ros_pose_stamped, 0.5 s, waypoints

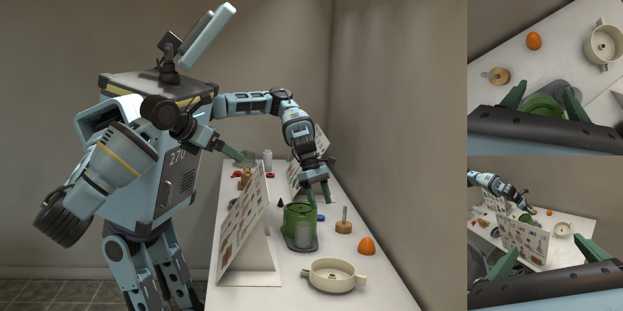R 346 -253 425, 43 71 -56, 86 -52 0, 110. L 504 216 146, 37 -18 -91, -42 -91 1, 71. Base. Camera 787 -1248 714, -37 89 -26, 92 39 1
right_pose: {position: {x: 0.3455, y: -0.2525, z: 0.4246}, orientation: {x: -0.769, y: -0.434, z: -0.409, w: 0.228}}
right_gripper: {position: 0.1100}
left_pose: {position: {x: 0.5039, y: 0.2158, z: 0.1458}, orientation: {x: 0.955, y: -0.211, z: 0.204, w: 0.049}}
left_gripper: {position: 0.0710}
base: {forward: 0.0000, left: 0.0000, turn_left: 0.000}

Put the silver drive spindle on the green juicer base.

right_pose: {position: {x: 0.3457, y: -0.2525, z: 0.4237}, orientation: {x: -0.770, y: -0.434, z: -0.408, w: 0.229}}
left_pose: {position: {x: 0.5490, y: 0.3023, z: 0.1494}, orientation: {x: 0.974, y: 0.080, z: 0.211, w: -0.010}}
base: {forward: -0.0001, left: 0.0001, turn_left: 0.000}
